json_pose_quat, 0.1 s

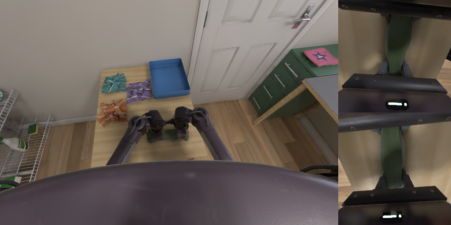R 393 -64 773, -1 3 -100, 99 11 0, 37. L 383 44 773, 1 -3 -100, -99 -11 0, 33. Base. Camera 120 -3 1509, 49 -2 -87, -4 -100 0
{"right": {"position": [0.393, -0.064, 0.773], "rotation": [0.013, -0.666, -0.746, -0.009], "gripper": 0.037}, "left": {"position": [0.383, 0.044, 0.773], "rotation": [0.010, 0.745, -0.667, 0.012], "gripper": 0.033}, "base": [0.000, 0.000, 0.000]}

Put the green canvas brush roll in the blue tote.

{"right": {"gripper": 0.033}, "left": {"rotation": [0.010, 0.745, -0.667, 0.011], "gripper": 0.030}}
